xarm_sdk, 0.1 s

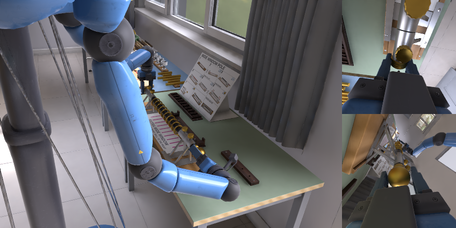R 455 -81 112, 10 99 0, -72 7 69, 59. L 519 569 109, 0 0 -100, -100 10 0, 38. Base. Camera -113 -860 781, 43 77 -46, 88 -47 4
right.set_servo_cartesian([454.5, -81.3, 112.4, 89.9, 46.0, 174.2])
right.set_gripper_position(534)
left.set_servo_cartesian([519.1, 569.3, 109.3, 179.8, -0.3, -95.7])
left.set_gripper_position(339)
base.move(0.0, 0.0, 0.0)

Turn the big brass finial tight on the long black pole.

right.set_servo_cartesian([454.4, -81.4, 112.0, 90.0, 75.9, 174.3])
left.set_servo_cartesian([519.1, 569.3, 109.7, 179.8, -0.2, -95.6])
left.set_gripper_position(256)
